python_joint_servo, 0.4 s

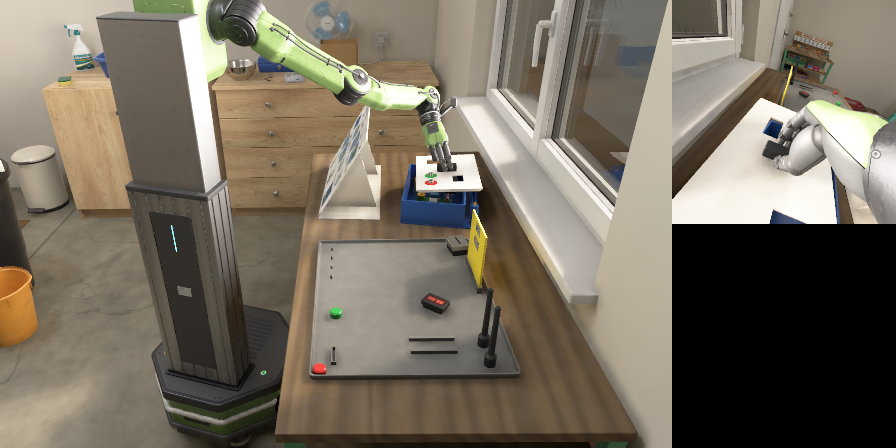R joints 27 48 35 -96 141, 288 -703 147, -5 -33 -94, -98 -15 11, 13, tips 15 32 124, 23 60 126, 6 60 125, -10 43 56. Torso joints 826. Base. Camera -1288 -872 825, 82 28 -49, 31 -95 -2
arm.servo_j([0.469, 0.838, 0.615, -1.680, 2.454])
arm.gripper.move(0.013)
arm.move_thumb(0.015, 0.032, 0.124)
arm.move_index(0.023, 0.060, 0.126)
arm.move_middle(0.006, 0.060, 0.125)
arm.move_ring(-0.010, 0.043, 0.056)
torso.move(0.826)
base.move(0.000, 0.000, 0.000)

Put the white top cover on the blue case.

arm.servo_j([0.563, 0.785, 0.466, -1.666, 2.490])
arm.gripper.move(0.000)
arm.move_thumb(0.017, 0.050, 0.118)
arm.move_index(0.022, 0.050, 0.123)
arm.move_middle(0.006, 0.053, 0.122)
